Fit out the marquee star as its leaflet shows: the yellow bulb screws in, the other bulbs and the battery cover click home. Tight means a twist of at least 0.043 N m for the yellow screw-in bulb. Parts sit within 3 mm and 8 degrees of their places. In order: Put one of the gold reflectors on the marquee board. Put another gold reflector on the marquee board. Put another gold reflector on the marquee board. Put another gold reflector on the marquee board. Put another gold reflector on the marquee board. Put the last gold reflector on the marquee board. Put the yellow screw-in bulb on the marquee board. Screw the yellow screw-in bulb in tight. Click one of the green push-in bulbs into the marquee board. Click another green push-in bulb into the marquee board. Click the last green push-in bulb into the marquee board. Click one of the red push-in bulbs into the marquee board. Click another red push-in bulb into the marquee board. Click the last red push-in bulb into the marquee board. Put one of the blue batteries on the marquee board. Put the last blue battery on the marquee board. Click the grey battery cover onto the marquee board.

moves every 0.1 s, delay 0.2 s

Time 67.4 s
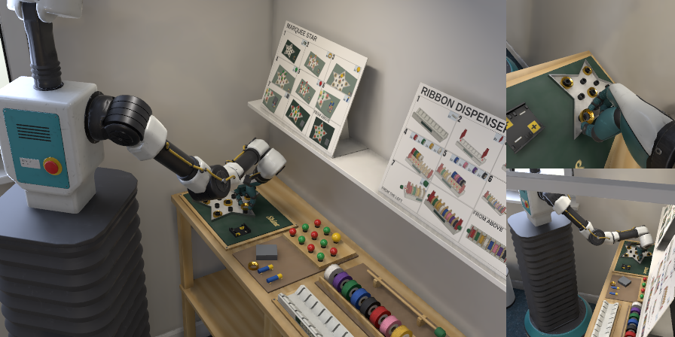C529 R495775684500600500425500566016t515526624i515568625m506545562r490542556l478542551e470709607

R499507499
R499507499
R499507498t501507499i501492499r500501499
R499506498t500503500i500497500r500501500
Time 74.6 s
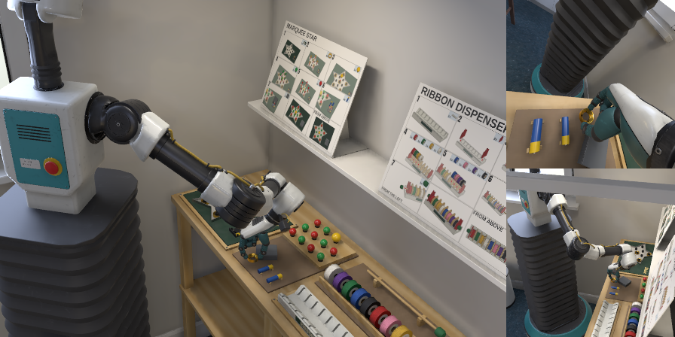C529 R502774614500600500400500502016t515525624i515568625m507544563r490541557l478541551e493690555

R482498570500525499500
R481498571500526499500
R481499570501526499500
R481499570501526500500
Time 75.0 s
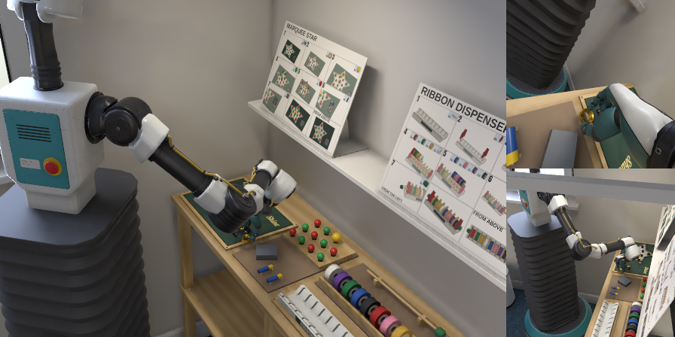C529 R496773638500600499405500532017t515525624i515568625m506545562r490543556l478542551e486702566

R481499570501526499500
R481498570501526499500
R481498569501526499500
R482499569500526499500
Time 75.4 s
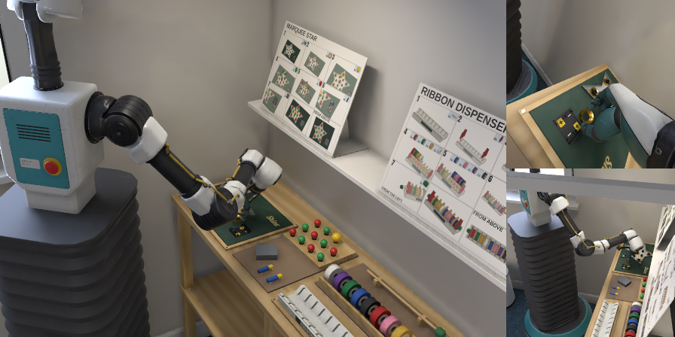C529 R490773662499600500420499559017t515525624i515568625m506545562r490543556l478542551e474713583

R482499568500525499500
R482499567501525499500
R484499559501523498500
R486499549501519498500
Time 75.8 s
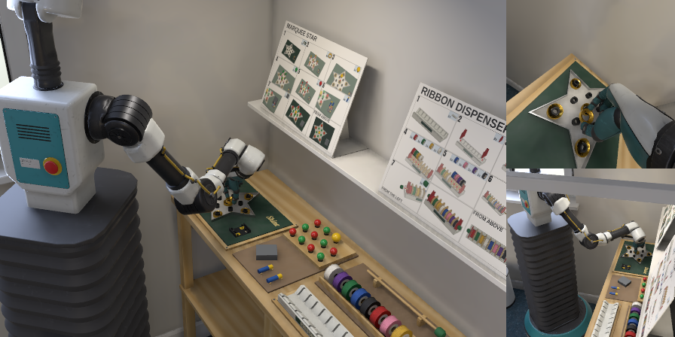C529 R482773694499600499449500586017t515525624i515568625m506545562r490543556l478542551e459716605

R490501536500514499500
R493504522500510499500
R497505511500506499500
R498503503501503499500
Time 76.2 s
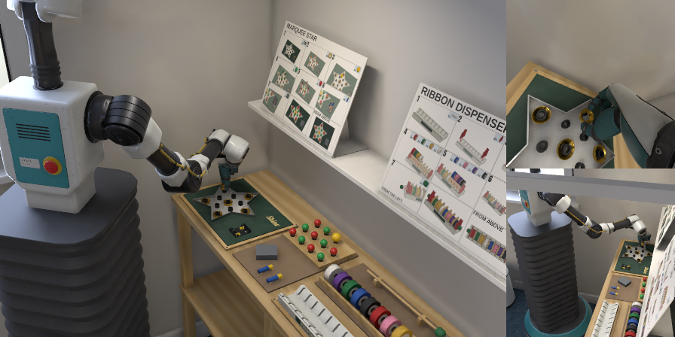C529 R476773714499600500473500596017t515525624i515568625m506545562r490543556l478542551e449711622

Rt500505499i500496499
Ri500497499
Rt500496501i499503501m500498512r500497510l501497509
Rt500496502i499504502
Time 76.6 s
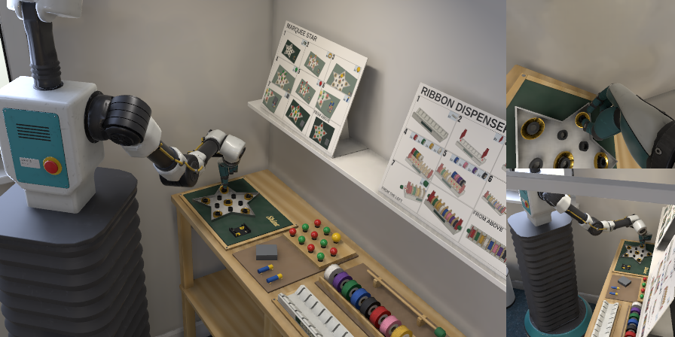C529 R476775717499600500479500598006t516532623i516561624m507545562r490543556l478542551e448709625

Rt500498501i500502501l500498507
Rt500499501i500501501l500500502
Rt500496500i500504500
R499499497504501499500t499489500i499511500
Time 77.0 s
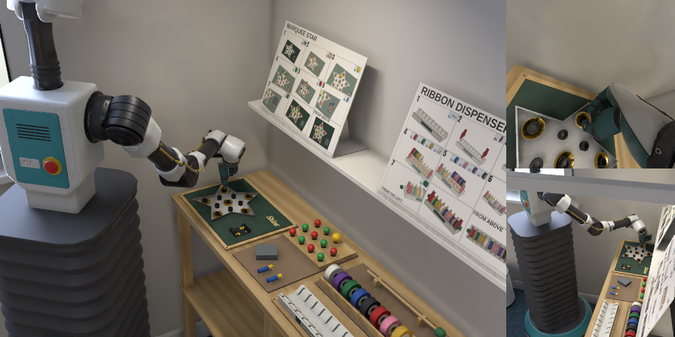C529 R476775717500600500479500598009t515530624i516564625m507543573r490540565l479539559e447709625

R498499495509502498500
R497500492513503497500t500493500
R497499491515504496500
R497500491515504496500
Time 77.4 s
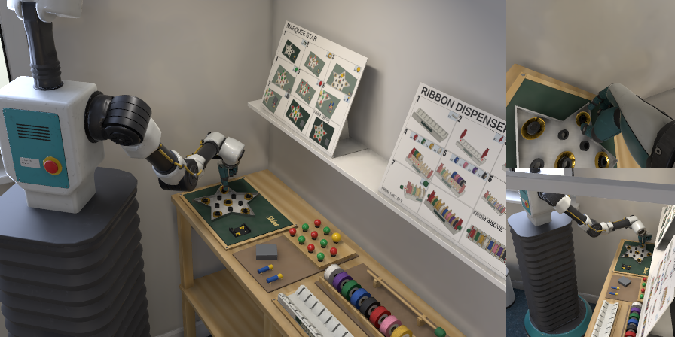C529 R475775717501600505480495598021t515522624i515572625m507543574r490540566l479539560e447712621

R497500493514503496500
R498500496509502498500
R499499498504501499500
hold
